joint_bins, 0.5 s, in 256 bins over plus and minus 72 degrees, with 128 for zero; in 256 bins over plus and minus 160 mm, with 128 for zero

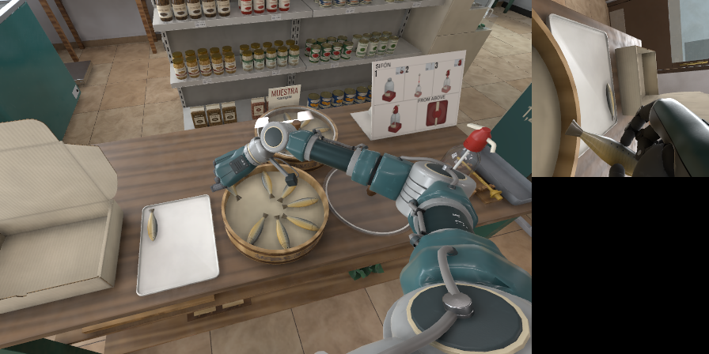R joints 45 53 -55 91 101 -49 -101, 585 -155 941, 58 15 -80, -25 97 0, 12, tips 17 28 107, 17 65 108, 6 45 63, -10 43 56, -22 42 51. Torso joints 779. Base. Camera 122 -41 1497, 57 -30 -76, -47 -88 0

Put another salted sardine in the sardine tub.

129 122 129 98 140 95 91 0 128 128 128 128 128 128 128 128 128 128 128 128 128 128 128 128 128 128 128
